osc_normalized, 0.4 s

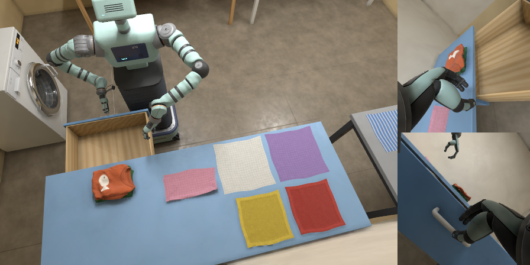R 211 -261 740, 61 1 -79, 79 1 61, 25, tips 13 20 105, 17 58 105, 3 58 105. L 536 25 922, 4 3 -100, -58 82 0, 29, tips 13 -19 104, 18 -61 105, 4 -61 105. Base. Camera 1148 167 2147, -42 9 -90, 21 98 0

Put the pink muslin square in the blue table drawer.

[-0.001, -0.034, 0.048, 0.001, 0.002, 0.014, 0.36, -0.001, -0.006, 0.004, 0.000, 0.010, 0.001, 0.000, 0.000, 0.000, 0.001, -0.016, -0.006, 0.001, 0.003, -0.014, 0.27, 0.000, 0.000, 0.000, 0.000, 0.000, 0.000, 0.000, 0.000, 0.000, 0.000, 0.000, 0.000]
